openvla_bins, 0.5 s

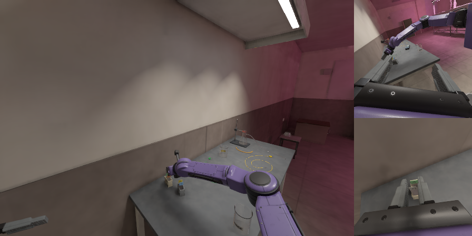R -44 328 830, -39 39 83, 88 -10 46, 24. L -339 301 308, 91 -2 42, 34 61 -71, 94. Base. Camera 1487, 0 -97 -23

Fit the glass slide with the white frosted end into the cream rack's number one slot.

128 138 130 128 128 128 59 128 128 128 128 128 128 255 128 128 128
